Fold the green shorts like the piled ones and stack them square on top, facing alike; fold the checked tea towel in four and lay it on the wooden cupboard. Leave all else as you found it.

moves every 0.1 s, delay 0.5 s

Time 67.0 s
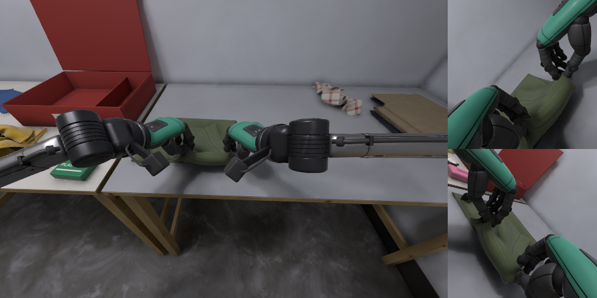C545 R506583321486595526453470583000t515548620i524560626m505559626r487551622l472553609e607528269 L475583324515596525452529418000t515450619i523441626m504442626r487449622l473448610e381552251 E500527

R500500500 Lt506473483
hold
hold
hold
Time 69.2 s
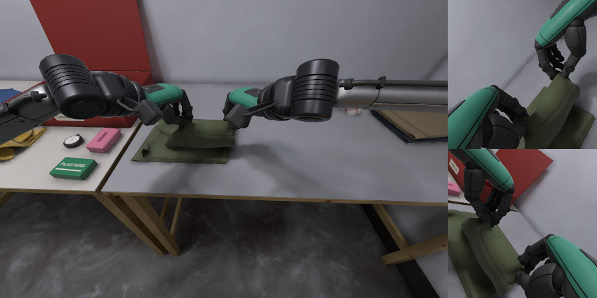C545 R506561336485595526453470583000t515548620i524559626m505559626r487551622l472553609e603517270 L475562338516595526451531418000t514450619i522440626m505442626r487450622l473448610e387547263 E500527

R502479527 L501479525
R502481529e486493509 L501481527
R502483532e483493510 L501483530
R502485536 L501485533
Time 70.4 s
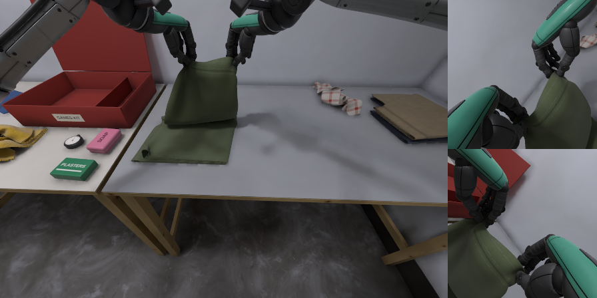C545 R507538374484595526453470583000t515548620i524560626m505559626r487551622l472553609e584512281 L476539374516595526451530418000t514450619i522440626m505442626r487450622l473448610e409537283 E500527

R500533474 L499532474
R499529473 L499528473
R499524472500500500500 L499524473500500500500
R499521471 L499521472
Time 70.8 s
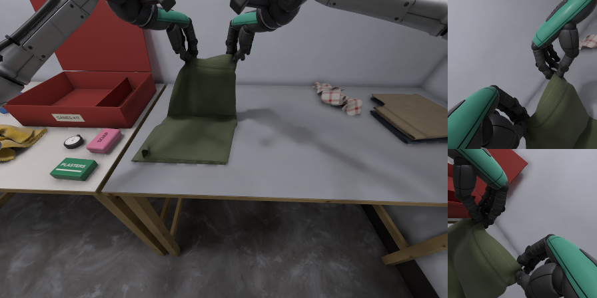C545 R507543374484595527453469583000t515548620i524560626m505559626r487551622l472553609e586513281 L476544374516595527451531418000t514450619i522440626m505442626r487450622l473448610e407540282 E500527

R500519470501500500500e515504491 L499519471501500499500
R500519469 L499518470
R499518469500499501500 L499518470
R499519470500499501500 L499518471501500500500e484502480
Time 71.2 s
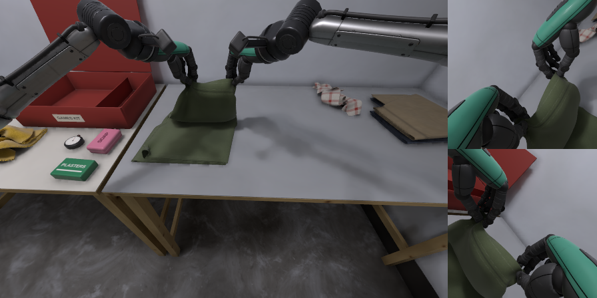C545 R507554365484595528454468583000t515548620i524560626m505559626r487551622l472553609e593516278 L476555364516595527451532419000t514450619i522440626m505442626r487450622l473448610e398546275 E500527

R499520471501500501500 L499520471501500499500
R499521472502500501500 L499521472502500499500
R499524474503500501500 L499524474502500498500
R499524476503500502500 L499524477503500498500
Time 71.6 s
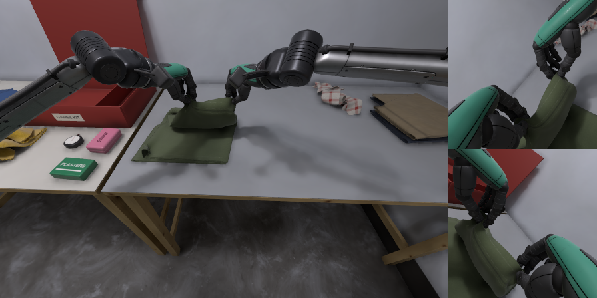C545 R507562351484594529454467582000t515548620i524560626m505559626r487551622l472553609e600518274 L475563351517594529452534419000t514450619i522440626m505442626r487450622l473448610e391549267 E500527

R499524478503500502500 L499523480503500498500
R499520482503499502500e506513495 L499520483503500498500
R499516486 L500516486502500498500
R499510491501500501500 L500510491
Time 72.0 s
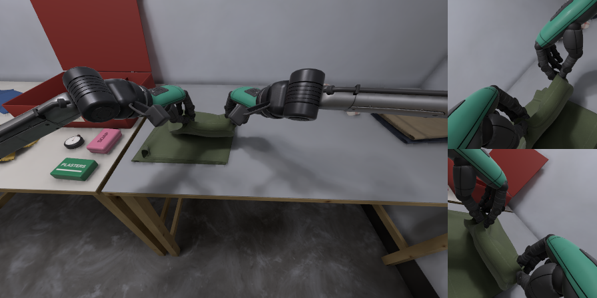C545 R506570342483593532454464581000t515548620i524560626m505559626r487551622l472553609e604525271 L475570341518593531452536420000t514450619i522440626m505442626r487450622l473448610e385552258 E500527

R500506495 L500505496
hold
hold
R500499500
